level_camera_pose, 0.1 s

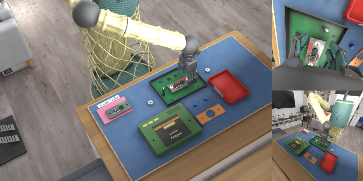R 134 1367 1132, 0 100 0, 49 0 -87, 67. Camera 1429, -7 79 61, 100 9 0
R534842533500600500549500413067

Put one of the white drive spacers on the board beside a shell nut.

R534842533500600500549500413027
